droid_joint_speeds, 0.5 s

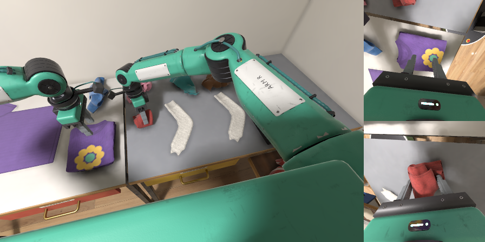R joints 89 -3 -116 61 114 -78 -46, 595 67 828, -27 -7 -96, 93 24 -28, 66. L joints 103 53 -109 121 92 -79 -22, 488 235 961, 1 0 -100, -100 -3 -1, 44. Torso joints 628. Base. Head -12 54. Camera 126 -13 1410, 57 -12 -81, -21 -98 0

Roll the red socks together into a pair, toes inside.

[-0.02, -0.02, 0.01, -0.06, 0.02, -0.05, -0.03, 0.50, 0.00, 0.00, 0.00, 0.00, 0.00, 0.00, 0.00, 0.60, 0.000, 0.000, 0.000, 0.000, 0.00, 0.00]
